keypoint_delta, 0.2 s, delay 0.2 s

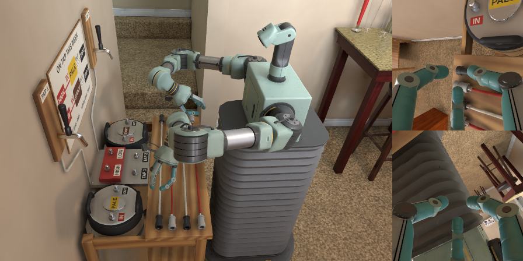R 48 829 1188, 72 68 13, 53 -66 53, 31, tips 0 -24 147, 20 11 146, -20 11 146. L -109 898 787, -33 75 -57, -57 32 76, 31, tips 0 24 147, 20 -12 147, -20 -12 146. Base. Camera 1045, 3 63 78, 100 -4 0

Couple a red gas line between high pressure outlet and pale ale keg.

R482573530449522557466518549t500500499i501500500m499500500 L501526504511490473529483480t500500500i500500500m500500500 B500500500
